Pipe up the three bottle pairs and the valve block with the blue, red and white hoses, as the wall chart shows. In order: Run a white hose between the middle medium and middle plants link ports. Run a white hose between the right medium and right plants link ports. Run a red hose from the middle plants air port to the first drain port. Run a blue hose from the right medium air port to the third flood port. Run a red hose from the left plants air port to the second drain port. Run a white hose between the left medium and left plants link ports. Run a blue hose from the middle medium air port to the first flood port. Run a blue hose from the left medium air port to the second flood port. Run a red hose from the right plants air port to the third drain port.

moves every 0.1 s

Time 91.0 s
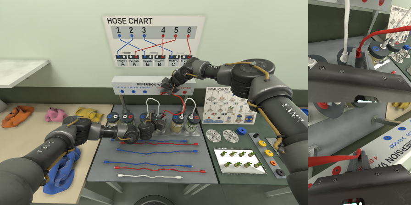C545 R511627405457583535411454501012e574551332 L514653374551538577583499445021e416603316 E500545

R500499519499501501500
R500499520501500501500
R500500520505502501500
R500500517
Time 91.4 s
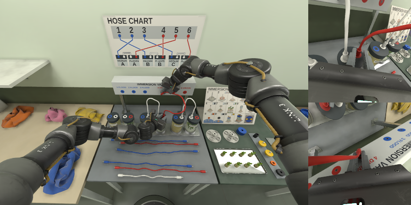C544 R511627405456584531411454501012e572551333 L514652374552538577583499445021e417603316 E500545

R500500510504503501500
R500500503501501501500
R500500496499500501500
R500500492
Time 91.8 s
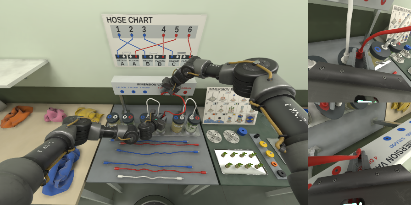C545 R511626401456584532412453501012e576550329 L514653373552539576583498445021e417603313 E500545

R500500492499500500500
R500498495
hold
hold
